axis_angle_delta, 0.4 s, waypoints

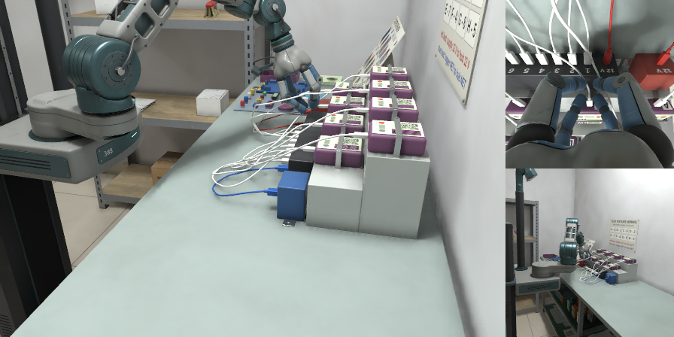R 561 350 913, 42 1 -91, 61 73 30, 24, tips 0 -21 157, 21 0 157, 0 22 157, -22 0 157. Base. Camera 743 -795 1276, -26 86 -44, 96 28 -1

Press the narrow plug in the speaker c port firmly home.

position: 0.2 -0.1 -0.3; rotation: 0.57 0.21 0.79 0.1; gripper: 2.5; thumb: 0.0 0.0 0.0; index: -0.1 0.0 -0.1; middle: 0.0 0.0 0.0; ring: -0.1 0.0 0.0
base: 0.0 0.0 0.0
